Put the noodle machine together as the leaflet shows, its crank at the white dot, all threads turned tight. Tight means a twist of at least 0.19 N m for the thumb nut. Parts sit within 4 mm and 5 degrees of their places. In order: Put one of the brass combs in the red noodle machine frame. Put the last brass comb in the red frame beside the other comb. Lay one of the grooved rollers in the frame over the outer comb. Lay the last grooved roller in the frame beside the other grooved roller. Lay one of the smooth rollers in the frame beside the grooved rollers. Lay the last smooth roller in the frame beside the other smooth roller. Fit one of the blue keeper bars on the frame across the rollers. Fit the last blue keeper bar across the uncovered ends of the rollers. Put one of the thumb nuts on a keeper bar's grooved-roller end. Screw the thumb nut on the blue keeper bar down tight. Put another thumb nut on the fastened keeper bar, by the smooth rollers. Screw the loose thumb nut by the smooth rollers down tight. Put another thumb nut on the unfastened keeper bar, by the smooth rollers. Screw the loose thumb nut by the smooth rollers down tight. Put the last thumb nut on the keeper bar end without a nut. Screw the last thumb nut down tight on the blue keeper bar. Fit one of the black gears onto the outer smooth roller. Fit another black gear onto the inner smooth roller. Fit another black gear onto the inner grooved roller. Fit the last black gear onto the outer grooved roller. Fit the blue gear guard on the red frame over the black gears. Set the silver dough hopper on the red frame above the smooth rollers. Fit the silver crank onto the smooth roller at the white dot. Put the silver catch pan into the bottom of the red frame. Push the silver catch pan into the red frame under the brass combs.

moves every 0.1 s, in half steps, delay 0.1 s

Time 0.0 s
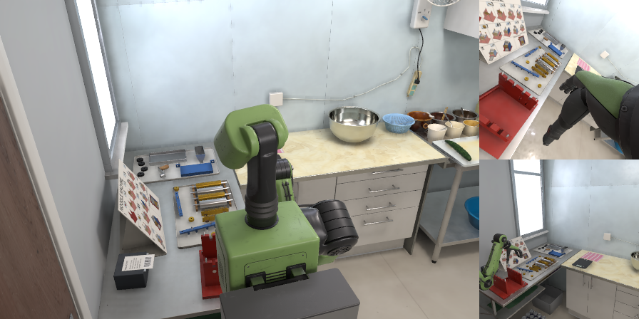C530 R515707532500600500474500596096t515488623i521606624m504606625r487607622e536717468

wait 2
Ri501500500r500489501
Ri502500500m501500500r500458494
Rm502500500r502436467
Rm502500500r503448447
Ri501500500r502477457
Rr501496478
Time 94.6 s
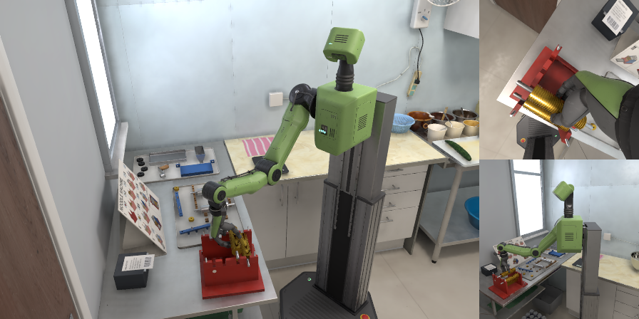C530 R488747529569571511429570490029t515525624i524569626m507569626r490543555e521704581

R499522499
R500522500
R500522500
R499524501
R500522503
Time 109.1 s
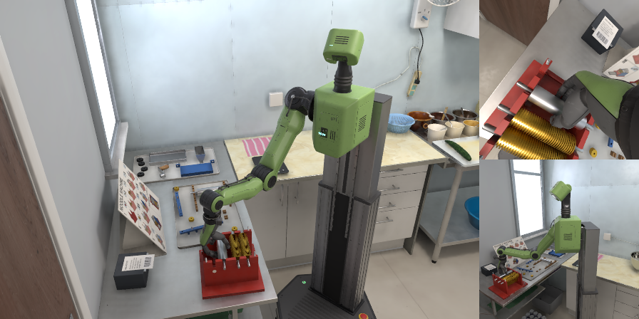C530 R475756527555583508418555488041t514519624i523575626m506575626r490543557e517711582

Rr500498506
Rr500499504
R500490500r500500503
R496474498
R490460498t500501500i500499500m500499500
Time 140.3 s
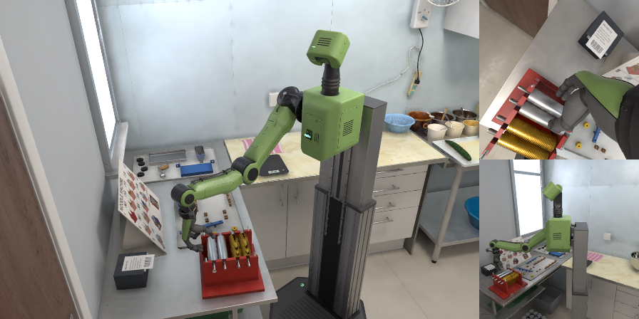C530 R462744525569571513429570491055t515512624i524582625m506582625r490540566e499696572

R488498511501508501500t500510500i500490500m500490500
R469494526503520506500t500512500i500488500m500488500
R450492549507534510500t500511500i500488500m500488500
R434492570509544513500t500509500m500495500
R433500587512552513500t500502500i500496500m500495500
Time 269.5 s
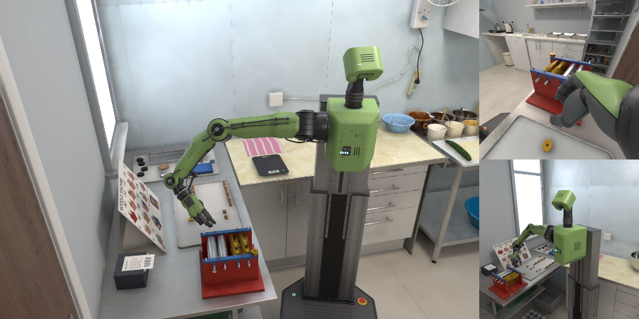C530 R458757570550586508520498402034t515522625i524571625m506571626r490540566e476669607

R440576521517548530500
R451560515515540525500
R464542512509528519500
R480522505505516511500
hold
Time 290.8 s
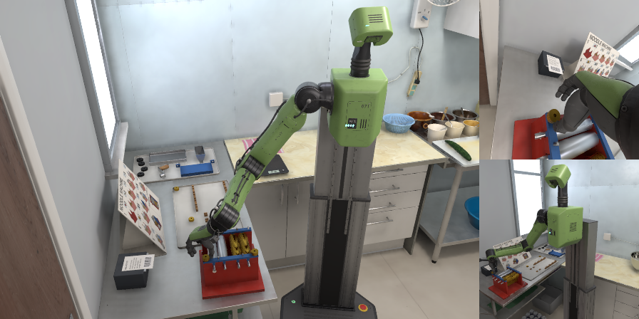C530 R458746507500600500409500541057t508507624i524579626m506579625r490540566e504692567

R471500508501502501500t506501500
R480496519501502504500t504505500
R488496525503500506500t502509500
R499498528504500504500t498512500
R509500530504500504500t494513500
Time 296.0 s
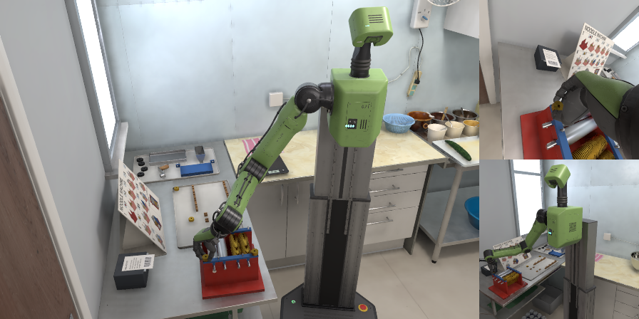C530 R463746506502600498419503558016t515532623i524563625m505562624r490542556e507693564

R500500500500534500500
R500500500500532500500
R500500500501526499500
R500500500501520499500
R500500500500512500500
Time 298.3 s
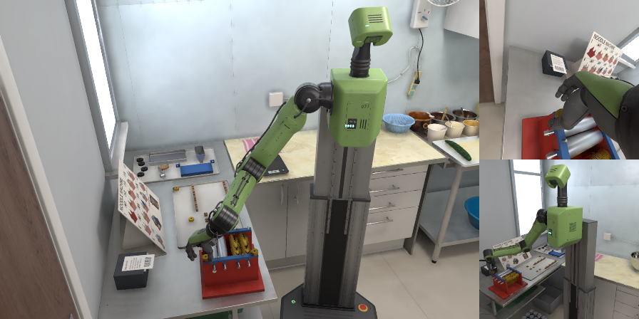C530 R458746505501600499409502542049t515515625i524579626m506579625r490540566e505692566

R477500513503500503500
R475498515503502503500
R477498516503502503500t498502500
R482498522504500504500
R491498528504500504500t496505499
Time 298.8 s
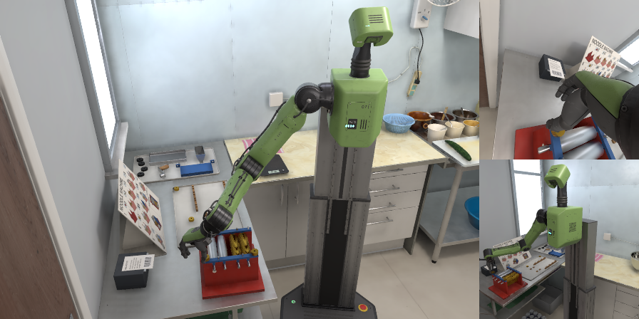C530 R452745508498600501409498542053t520511625i524579626m506579625r490540566e503690567

R502500531504500504500t494505499
R516500529503500503500t491503499
R528502521t490500500
R531502510t492495500
R531502495499500499500t495493500
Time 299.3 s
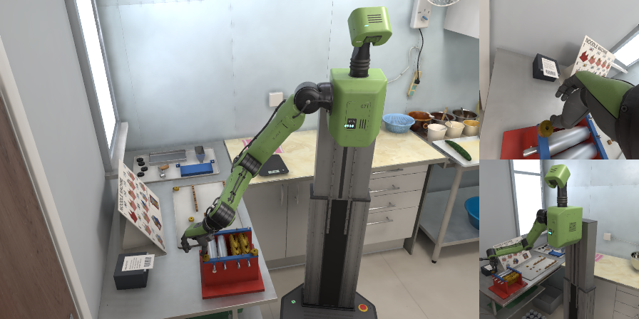C530 R455745514496600503410495542044t512520624i524579626m506579625r490540566e503691573

R523502484497500497500t498493500
R514502476496500496500t501494501
R505500476496500496500t503495501
R501500483t506498501
Rt507501500
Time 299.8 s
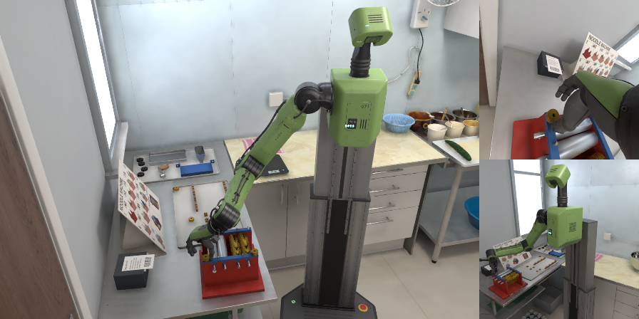C530 R459745509499600500409499542054t509510624i524579626m506579625r490540566e504692570

Rt507503500
Rt505504500
R500500500500498500500t503501500i500495500m500496500
R504500499500486500500t501501500m500495500
R510500496501470501500i500494500m500495500
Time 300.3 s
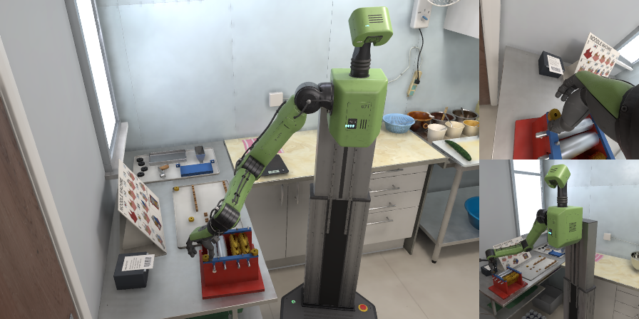C530 R459745509499600500408499538051t516510624i524576626m506576625r490540566e504692571

R516500493503456503500i500494500m500495500
R520500492503450503500t500506500i500497499m500498499
R519502494501454504500t500517498i499493498m500494498r500500498
R513502493501466504500t500506500i500495500m500495500r500500501
R509502495501482501500t500504500i500497501m500497501r500500501
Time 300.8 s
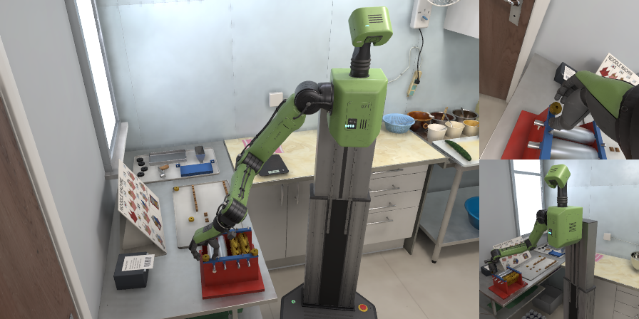C530 R463745507496600501400496500031t515522623i523567624m506569624r490540565e504692580

R504502496500494500500t500502501i500498501m500497501
Ri500495500m500496500
Rt500504500i500494500m500495500
Rt500505500i500495500m500495500
Rt500505500i500500499m500495500
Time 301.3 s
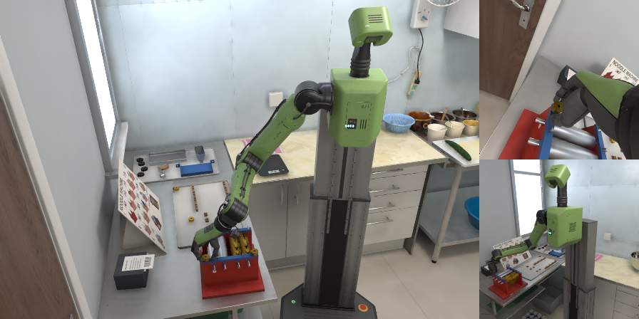C530 R463746507496600501400496497024t515524624i524563626m506564625r490540566e504692581

Rt500505500i500500499m500501500
Rt499505500m500501500
Rt499505500
Rt500502500
Rt501511496i499494498m500493497r500500499
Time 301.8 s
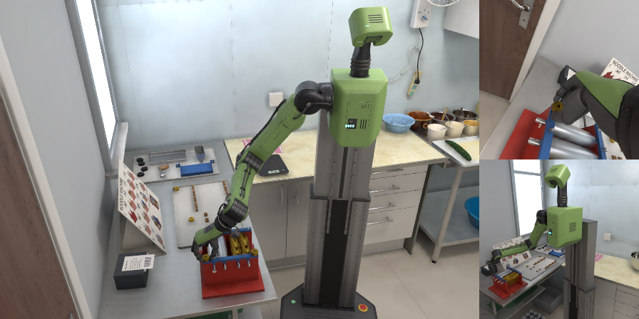C530 R464746507496600501400496497020t515530625i524564625m506565626r490540566e504692581

Rt502523491i498488496m499487494r500500497
Rt504531487i497484494m499483492
R500498500r500500497
Rr500500497
Rt503529488i498485495m500486494
Rr500500497
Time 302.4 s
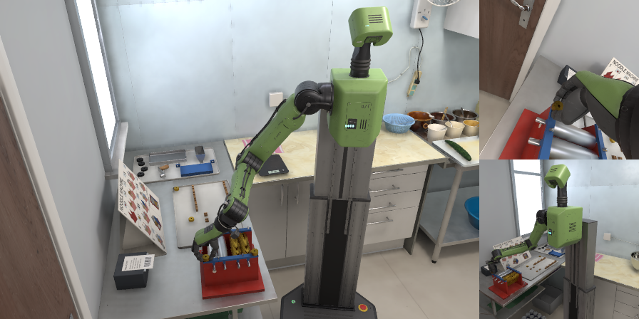C530 R463746507496600501400496497016t516532624i523563625m506562625r490541562e504692581

hold
Rr500501497
hold
R500498500
R500496500r500501498
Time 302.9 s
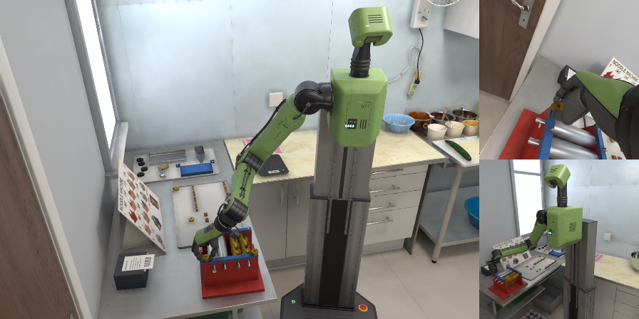C530 R463746507496600501400496497016t516532624i524562625m506562625r490542558e504692581

hold
hold
R500498500499508499500
R500498500499516499500
R500496500499524496500
R500496500499530496500
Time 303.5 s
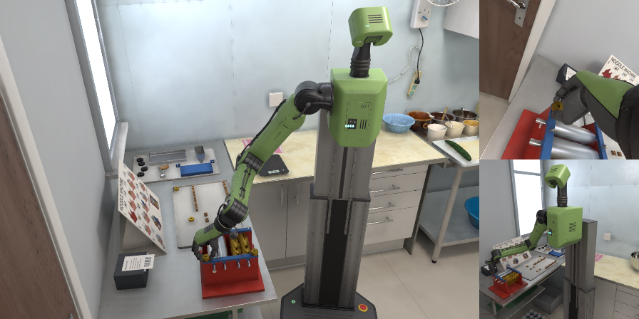C530 R463746507497600501400497505016t516531624i524562625m506562625r490542556e504693578

R500498500499534496500
R500498500499536496500
R500496500497536497500
R500496500497538497500
R500496500499538499500
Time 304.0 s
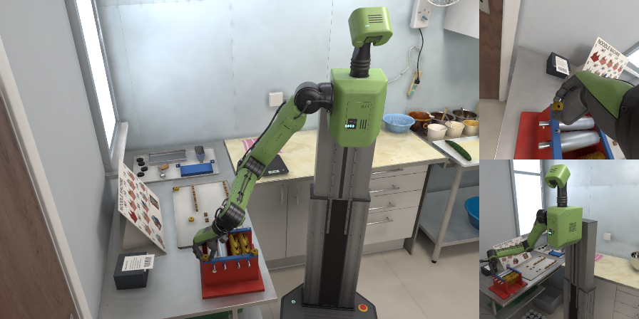C530 R463746507501600499407502537016t515531624i524562625m506562625r490542556e506693569

R500498500500536497500
R500498500500536497500
R500496500500536500500
R500496500500534500500
R501496499500532500500
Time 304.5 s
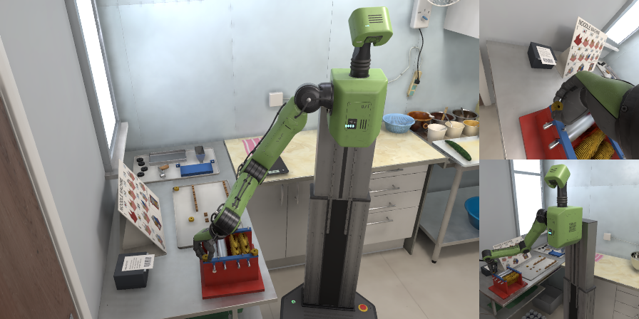C530 R463746507502600498425503566016t515531624i524562625m506562625r490542556e507692560

R501496499500526500500
R501496499500520500500
hold
R501496499500504500500
hold
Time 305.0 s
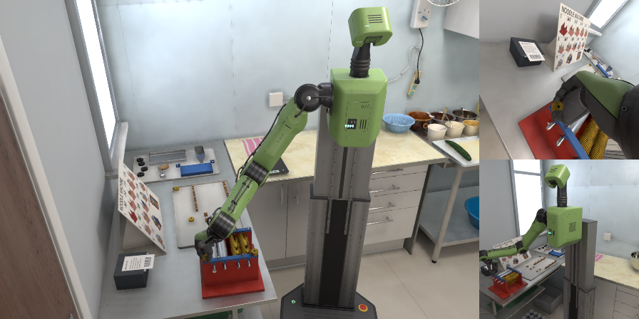C530 R463746507501600498438503579016t515531624i524562625m506562625r490542556e508691556

hold
Rt501516495i499493498m500493498
Rt500499500i500499500m500499500
Rt500498500i500501500m500501500
Rt500498500i500503500m500503500
Rt500497500i500504500m500504500
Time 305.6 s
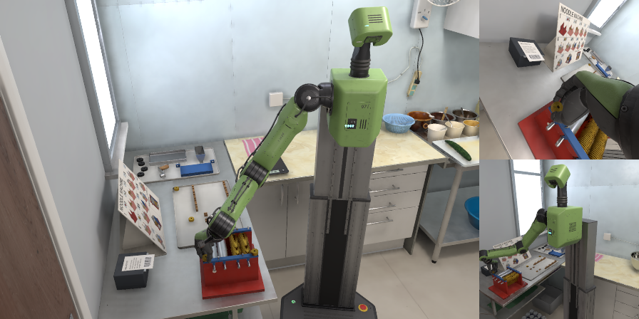C530 R463745507501600498438503579021t515528624i524564625m506564625r490542556e508691555

Rt500494500i500507500m500507500r500499502
R500502500t500495500r500499505
Ri500503500m500503500r500498506
Rr500499506
Rr500499505
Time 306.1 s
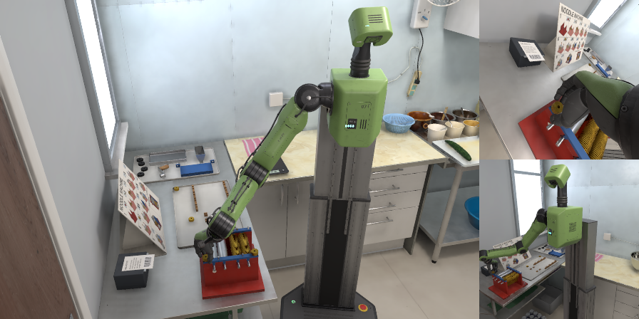C530 R463745506501600498438503579032t515523624i524570625m506570625r490540562e508691555

R497500497499484499500t500492500i499508500m500508500
R490502490499458499500t500491500i499509500m500509500r500500502
R486502488497440500500
R488500490499438501500i500503500
R487498495500454503500t500499500
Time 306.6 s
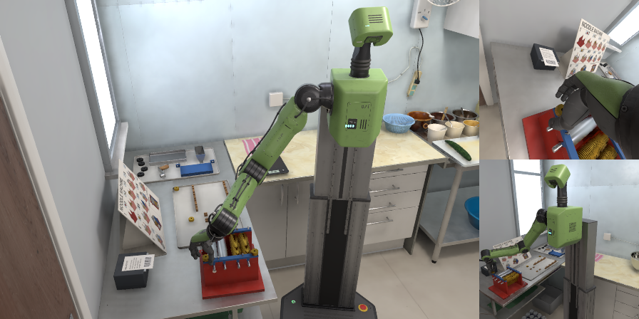C530 R461746504503600498414504550050t515514624i523579625m506579626r490540566e506692563

R483498502501478504500
R478500509503496503500
R476500512503502503500
R476498512503500503500
R475498515503500503500
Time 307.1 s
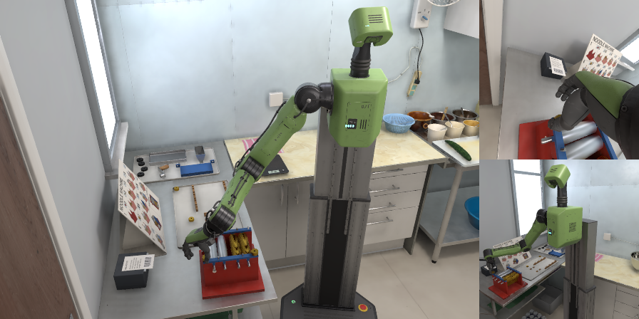C530 R455745506500600500409500542053t516511625i523579625m506579626r490540566e504691566

R478498520504500504500t499504500
R486498526503502506500t497506500
R498500530503502506500
R509500530504500504500t492505499
R520500525t491501499
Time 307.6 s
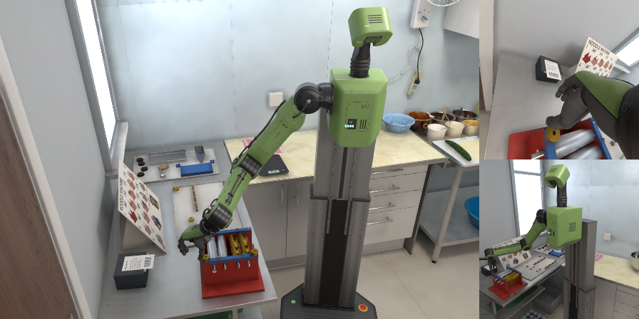C530 R452745512496600502410495543045t519519624i523579625m506579626r490540566e502690570

R531500515t491498499
R532502503499500499500t494495500
R527502488497500497500t498494500
R516502479497500494500t501495501
R507502475t503496501
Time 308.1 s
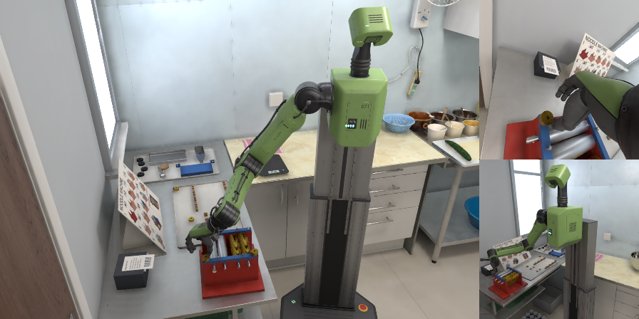C530 R458745512498600501409497542049t509515624i523579625m506579626r490540566e504692572

R501500477497500497500t505497501
Rt507499501
R499500496500500500500t508501500
Rt507504500
hold
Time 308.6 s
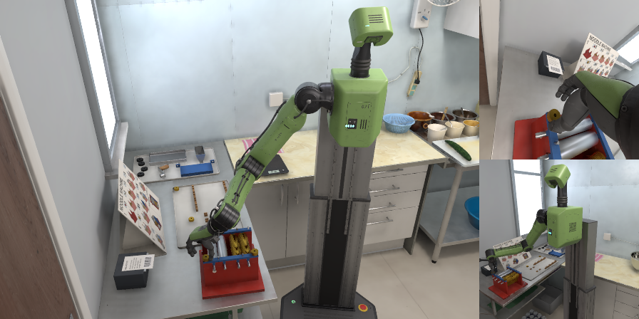C530 R459745509499600500409499542054t514510624i523579625m506579626r490540566e504692569

R501500499500492500500t502501500i500495500m500495500
R506500495500478500500t500501500
R511500495501464501500i500495500m500495500
R519502494503452503500i500495500m500495500
R520502492501450504500t500505500i500499500m500498499
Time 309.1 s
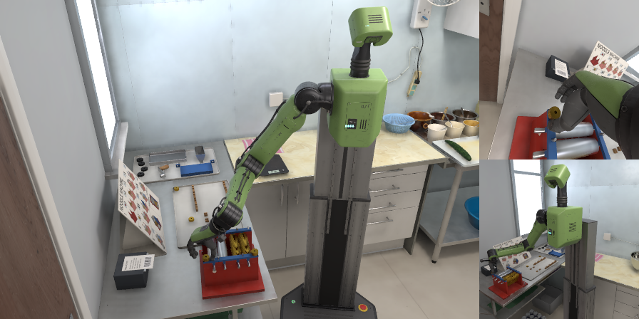C530 R461745508498600501402498518048t515511624i523573625m506573626r490540566e504692576

R517500492501460504500t501517498i500494499m500494498r500500498
R511500495500474503500t500506500i500495500m500495500r500500501
Rt500505500i500496500m500496501r500500501
R501502499500498500500t499502501i500497501m500497501
Ri500496500m500495500
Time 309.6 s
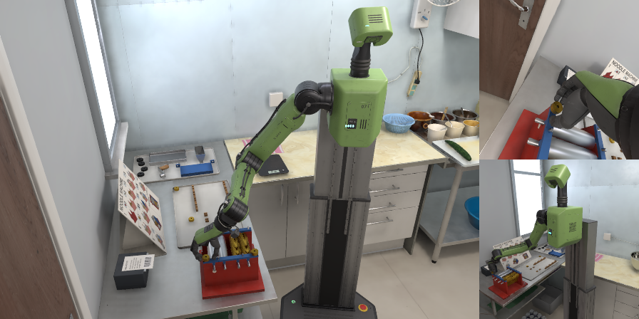C530 R463745507496600501400496497031t515521624i523567625m506567625r490540566e503692581

Rt500504500i500495500m500495500
Rt500505500i500494500m500495500
Rt500505500i500499500m500500499
Rt500505500m500501500
Rt500505500
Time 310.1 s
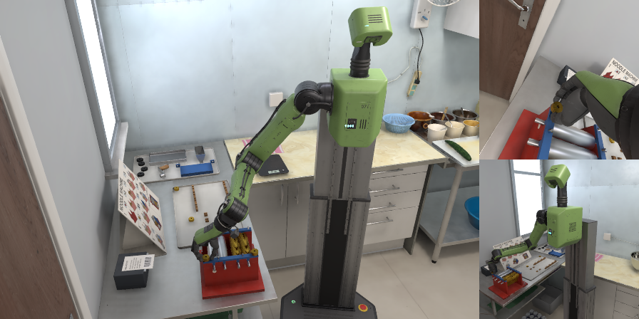C530 R463746507496600501400496497022t515528625i524564626m506564625r490540566e504692581

Rt500502500i500497500m500499500
Rt501513496i499491497m500492497r500500498
Rt502524491i498484495m499487494r500500497
Rt503530487i497482493m499484492
Rm499486494r500500497
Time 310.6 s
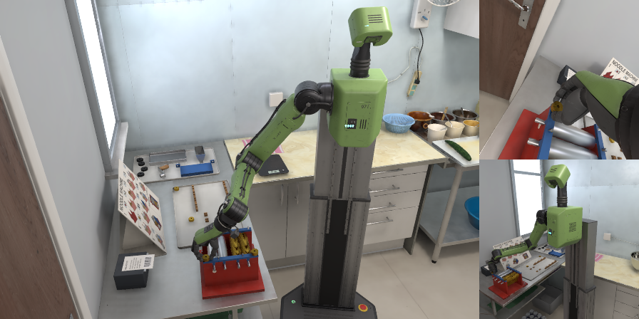C530 R463746507496600501400496497016t514531624i524562625m506562624r490540564e504692581

R501498499t504527489i497484494m500488495r500500497
Rt504520493i498486495m500491496
Rm500490496r500500497
Rt504521493i497486496
Rr500501497
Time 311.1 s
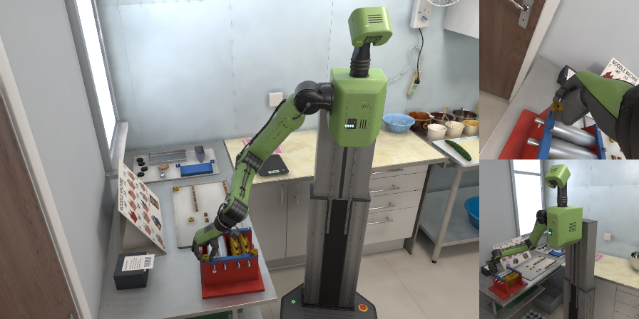C530 R463746507496600501400496497016t514531624i525562625m506562625r490540560e504692581

hold
Rt504524491i497485494m499489495r500501498
R501498499499508499500t505528489i497483493m499488494r500501498
R501500499500516497500t504526490i497484494m499489495
R501498499499524496500t504522492i498487495m500491496r500501499
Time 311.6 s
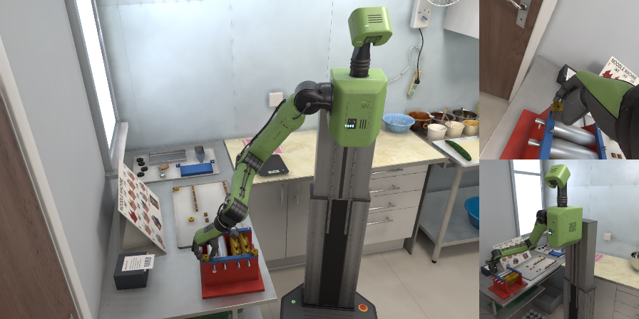C530 R463746507497600501400497503016t514531624i524562626m506561624r490542556e504693579

R500498500499530496500r499501499
R500498500499534496500t505525491i498485495m500489496
R500498500499536496500t505527490i497485495m500488495
R500498500497538497500
R501498499497538497500t506529488i497484494m499487494
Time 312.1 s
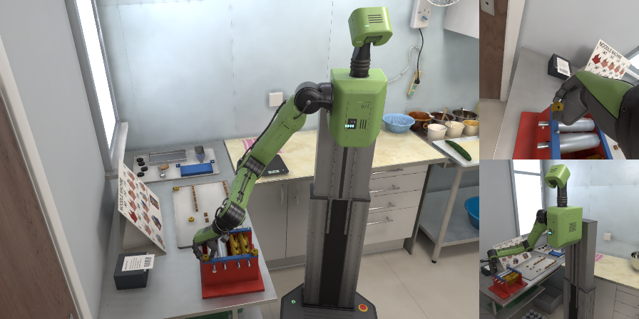C530 R463745507501600499406501534016t514530624i524561625m506562625r489543555e506693571

R501498499499536496500t506530488
R501500499500536497500t506531487i497483493m499486493
R501498499499536499500m500486494
R501498499500536500500
R501498499501534499500
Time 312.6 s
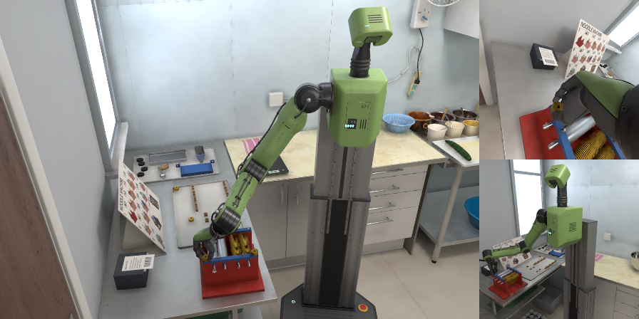C530 R463745507502600497423503564015t514531624i525561625m505561625r489543555e507693562

R501498499501532499500
R501498499500526500500
R501498499500520500500
R501498499500510500500
R501498499500504500500
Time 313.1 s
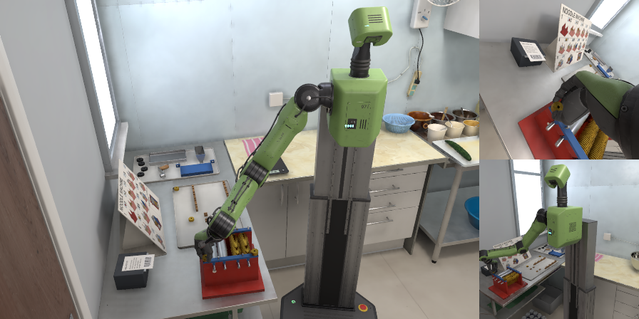C530 R463745507502600498438503578015t514531624i525561625m505561625r489543555e508691555

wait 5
R503498497
hold
hold
Rt503516495i498491497m500493497
Rt500499500i500499500m500499500
Rt500498500i500501500m500501500
Rt500497500i500502500m500502500
Rt500497500i500503500m500503500
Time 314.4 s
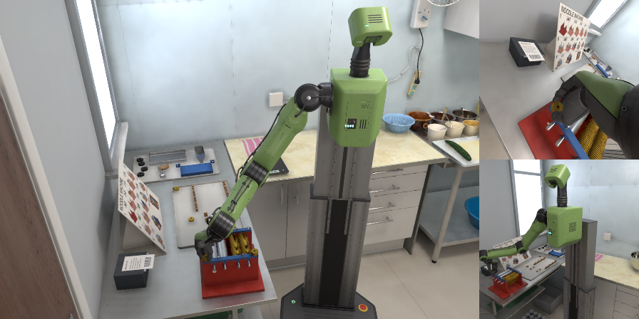C530 R463745507502600498438503579020t514528624i525563626m505563625r489543555e508691555

Rt500494500i500507500m500507500r500499503
Rt501495500i499507499m500508499r501498506
Rt501497500m501505499r501498508
Ri499501500m501501500
Rr500499504
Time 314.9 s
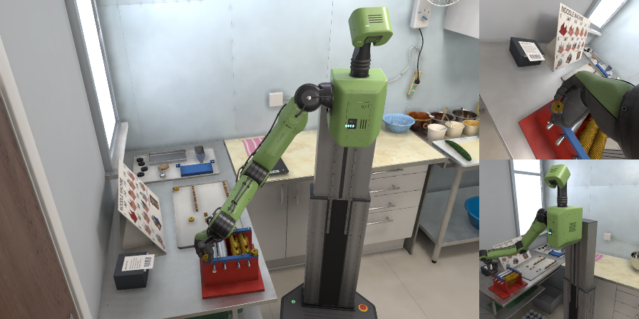C530 R463745506502600498438503579033t515523624i524571625m506572625r490541562e508691555

R496502498499484499500t500491500i500508500m500508500r500500503
R489502491497458500500m500508500r500500502
R486502488497442500500m500507500
R489500488499438501500
R487498495500454503500
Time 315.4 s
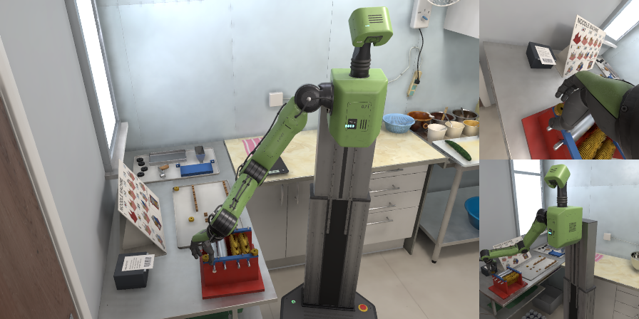C530 R461746504503600497417504555049t515515624i524579625m506579625r490540566e506692563

R481498504501478504500
R478500509503494503500
R477500513503500503500
R475498515503502503500
R475498515503502503500
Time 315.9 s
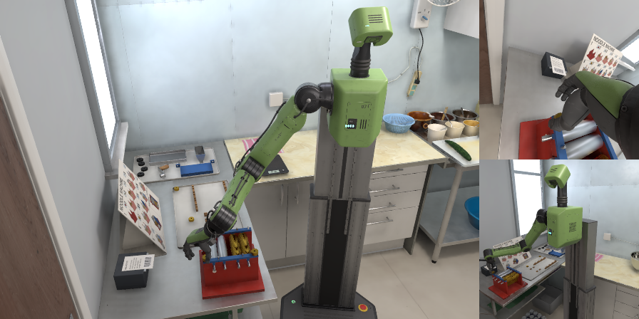C530 R456745506500600500409500542052t516512624i524579625m506579625r490540566e504691566

R478498518503500503500t498504500
R485498525504500504500t497506500
R496500531504500504500t495506500
R510500531504500504500t492506499
R522500526t489503499
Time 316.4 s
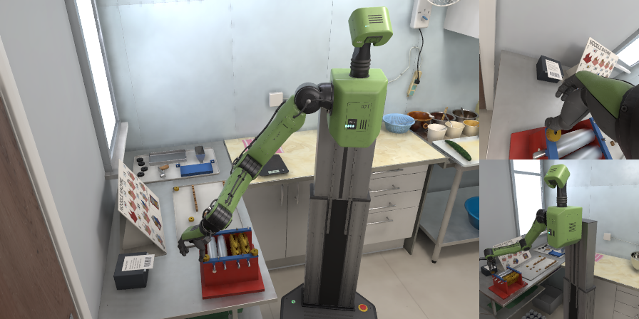C530 R452745511496600502409496542048t522516624i524579625m506579625r490540566e502690570

R529502517t490498500
R532502503499500499500t493495500
R527500488497500497500t497494500
R516502479497500497500t502496500
R507502475496500496500t504496501
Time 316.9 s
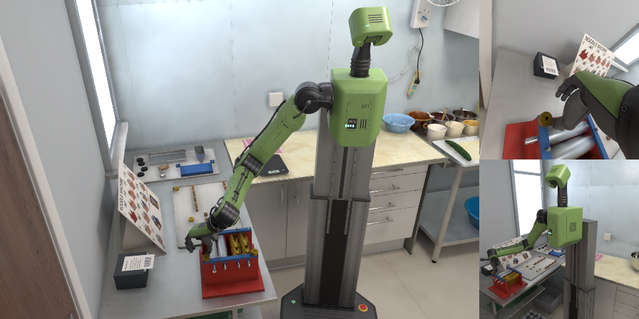C530 R458745512497600502409497542048t509516624i524579625m506579625r490540566e504692572

R502500479t506497501
R499498487499500499500t508499501
Rt507502500
Rt506503500
Rt504504500
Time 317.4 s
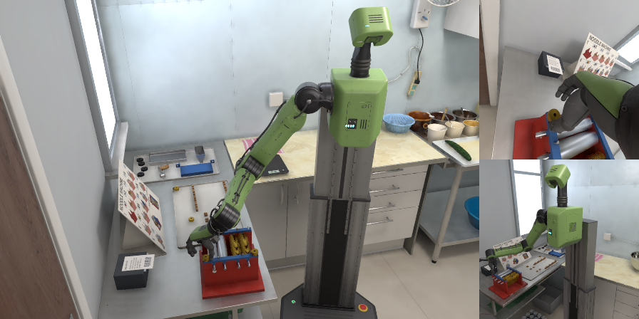C530 R459745509499600500409499542054t515510624i524579625m506579625r490540566e504692569

R501500499500492500500t500501500i499495500m500495500
R507502496500478500500
R513502496501464501500m500495500
R519500494503452503500i500496500m500495500
R520500492503450503500i500496500
